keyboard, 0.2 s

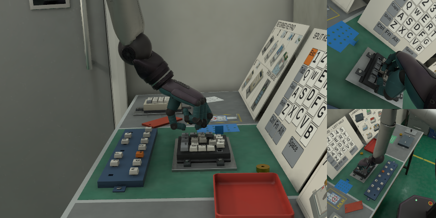R 49 296 954, 2 100 0, 100 -2 -6, 10, tips 18 29 107, 18 64 108, 7 44 74, -10 39 64, -22 39 57. Base. Camera 341, -1 24 97, 100 5 0

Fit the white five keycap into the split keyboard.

> a43 r1 w9 ring 0 1 1 little 0 0 1
